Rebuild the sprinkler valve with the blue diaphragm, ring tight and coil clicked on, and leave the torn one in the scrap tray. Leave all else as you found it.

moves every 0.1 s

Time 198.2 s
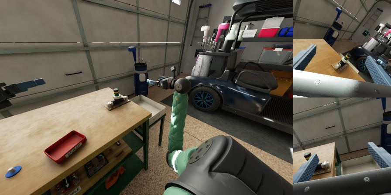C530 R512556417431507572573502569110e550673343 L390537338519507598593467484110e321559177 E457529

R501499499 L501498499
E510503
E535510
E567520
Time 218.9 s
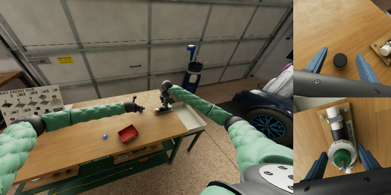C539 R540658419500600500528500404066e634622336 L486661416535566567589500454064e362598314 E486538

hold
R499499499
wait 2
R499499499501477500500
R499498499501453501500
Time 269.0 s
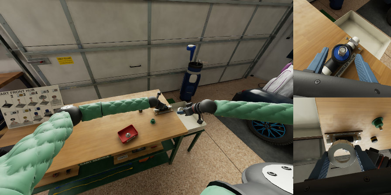C539 R565637383459573555418497443055e687557287 L536654415549566557576500435059e395600334 E486538

L473499465501499500500
L470502462500498500500
L469504460500498500500
L470504461e471513479
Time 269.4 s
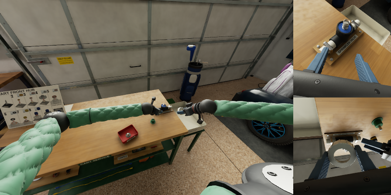C538 R565637383460573555418497443055e688557287 L524655400548565559578500437059e381604326 E486538

L471505462500499500500
L474504466500499500500
L479503472500499500500
L487501483
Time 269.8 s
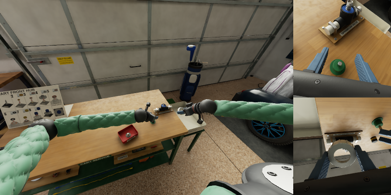C538 R565637383460573555418497443055e688557287 L515657387547565559578500438059e370608317 E486538

L494500491
hold
hold
hold
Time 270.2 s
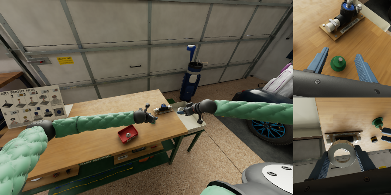C538 R565637383460573555418497443055e688557287 L514657386547565559578500438059e368609315 E486538

L499511499500500500485
L499524498
L499528498
L499524498
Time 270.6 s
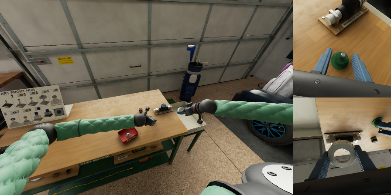C538 R565637383460573555418497443055e688557287 L514667386547566559578500438044e369613314 E486538

L499516498
L499507499
hold
L500499498
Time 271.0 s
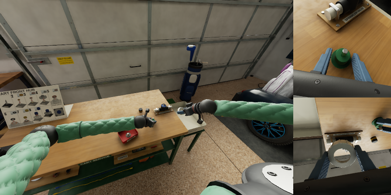C538 R565637383460573555418497443055e688557287 L514670386547565559578500438044e370615313 E486538

L500499498500500500480
hold
hold
hold
L500497500
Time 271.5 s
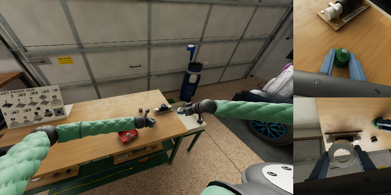C538 R565637383460573555418497443055e688557287 L514670386547566559578500438030e370615313 E486538

L503490505500500500493
L508482511
L516474520498500502500e520480524
L522470526496501504500e529471533
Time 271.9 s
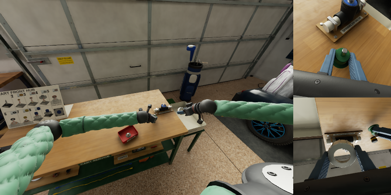C538 R565637383460573555418497443055e688557288 L519663392546567558578500438030e374611318 E486538

L525468531495501505500
L526468532495501504500
L526468533495502504500
L525471532495502504500
